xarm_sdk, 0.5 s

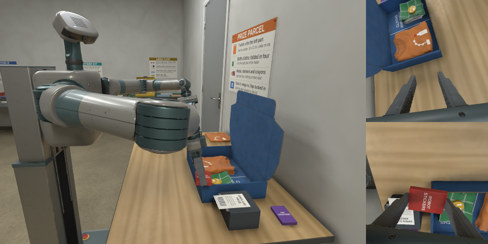R 557 -214 894, 25 -4 -97, 15 99 0, 85. L 606 323 971, 14 -46 -87, -97 9 -21, 52. Base. Camera 386 -908 1302, 13 96 -26, 99 -13 1
right.set_servo_cartesian([557.0, -213.9, 894.1, -179.7, 14.9, 171.2])
right.set_gripper_position(562)
left.set_servo_cartesian([606.1, 323.5, 971.0, -166.8, -26.1, -101.0])
left.set_gripper_position(346)
base.move(0.0, 0.0, 0.0)

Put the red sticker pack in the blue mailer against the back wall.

right.set_servo_cartesian([659.4, -139.6, 896.7, -180.0, 15.1, 176.1])
right.set_gripper_position(543)
left.set_servo_cartesian([606.2, 324.0, 970.8, -166.8, -26.2, -100.9])
